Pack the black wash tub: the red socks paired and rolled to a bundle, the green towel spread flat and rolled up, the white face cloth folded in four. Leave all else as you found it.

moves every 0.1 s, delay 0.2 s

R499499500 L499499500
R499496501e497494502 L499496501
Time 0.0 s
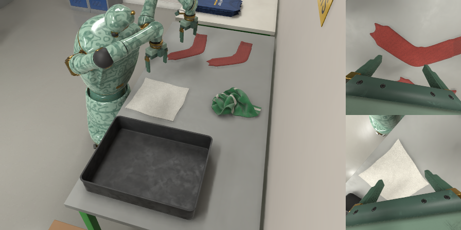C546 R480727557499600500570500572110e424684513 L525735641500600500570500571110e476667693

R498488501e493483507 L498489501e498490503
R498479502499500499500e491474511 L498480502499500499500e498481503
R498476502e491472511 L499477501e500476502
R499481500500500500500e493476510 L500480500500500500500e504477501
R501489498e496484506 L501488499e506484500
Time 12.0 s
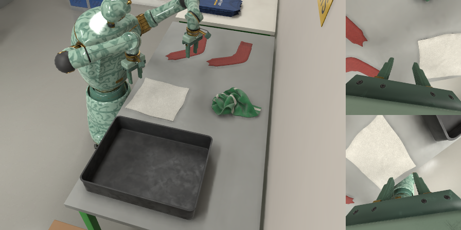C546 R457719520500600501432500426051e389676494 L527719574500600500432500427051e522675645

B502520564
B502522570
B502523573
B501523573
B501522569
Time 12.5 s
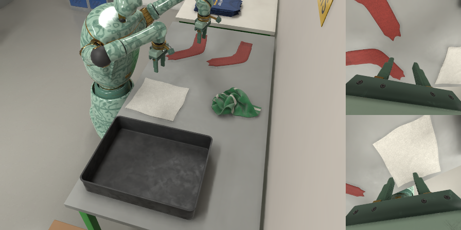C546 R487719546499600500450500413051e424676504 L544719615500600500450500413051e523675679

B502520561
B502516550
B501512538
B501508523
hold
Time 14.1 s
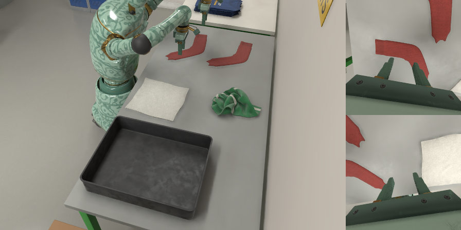C546 R513719582499600500473500404051e465675529 L550719663500600500473500404051e513675724

R525513518500470500500 L535515506498501492500
R527515519500467500500 L538516507497502491500
R527515519500466499500 L539516507497502491500
R527515519500466499500 L540516508497501491500
R528514519500466499500 L540515507497501491500
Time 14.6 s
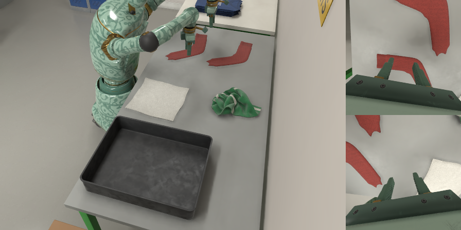C546 R524725590499600500519500402051e475677538 L566726665511599496471499404051e516680724

R528515519500466499500 L539515507497502491500
R527515518500466500500 L539515507498502491500
R527515519501466500500 L539515507498501491500
R527515519501466499500 L539515507497501491500
R527515518500466499500 L539515507497502490500
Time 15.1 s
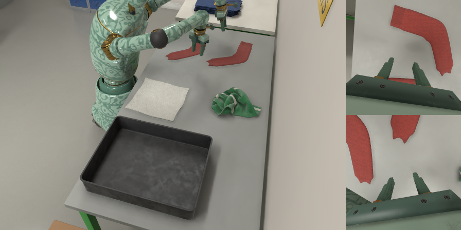C546 R539734600499600499574500432051e485682552 L587734669525596491468499405051e520688723

R528514519500465499500 L539515507497502490500
R528514519500466499500 L539515507497501491500
R527514518500467499500 L538514507497501491500
R523512515500472499500 L531512505498501492500
R517509512500479499500 L523508504499501494500
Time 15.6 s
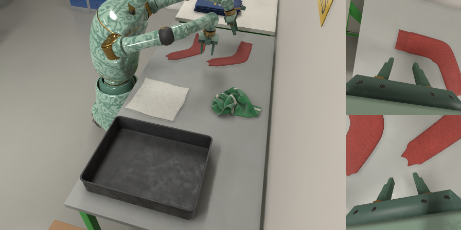C546 R554742610499600500599501489051e493689571 L608743672539591485465499406051e525697718

R508504506500489499500 L512503502499501496500
hold
L500499500
R500499500500500500500
hold
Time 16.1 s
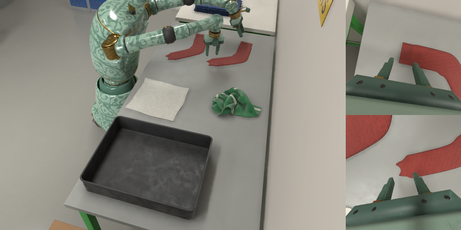C546 R561746615500600500598500521051e495696585 L618747674546587482464500407051e527703714

hold
R499500500 L500500500
R500508501500501499500 L504506498499500498500
R501518502500501498500 L509514496497501497500
R502523502500501498500 L512519495496501496500
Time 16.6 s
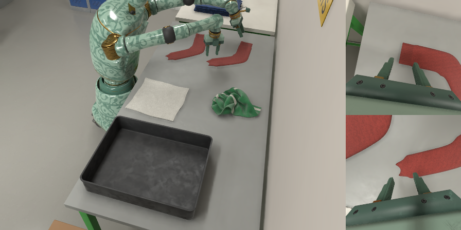C546 R561746615500600500598500521051e495696586 L619747674546587482464500407051e527703714

R501522501501502498500 L512519496497501496500
R501518501 L510515496497501496500
R500514501500501499500 L507511497
R500509501 L504506499499500498500
R499505501
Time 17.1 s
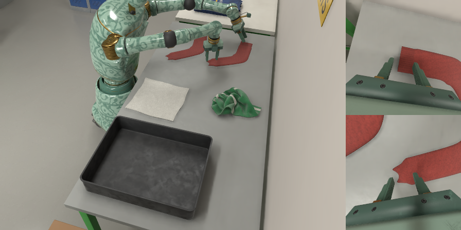C546 R562757616503600501598497518051e497701582 L625756672551583476462497408051e528710710

R499502500 L500500499
R500502500 L501501500
R500503500 L501502499
R499503500
R499501500 L500500500
